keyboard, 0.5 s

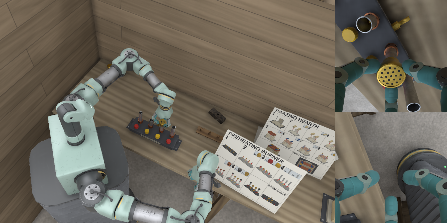R 270 1242 472, -1 100 0, -94 -1 -34, 36, tips 0 -26 146, 23 13 146, -23 13 147. L 97 1243 815, 0 100 0, 43 0 90, 33, tips 0 24 147, 22 -12 147, -21 -12 146. Base. Camera 2232, 8 81 58, 99 -10 0

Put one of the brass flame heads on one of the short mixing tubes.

L> f11 x15
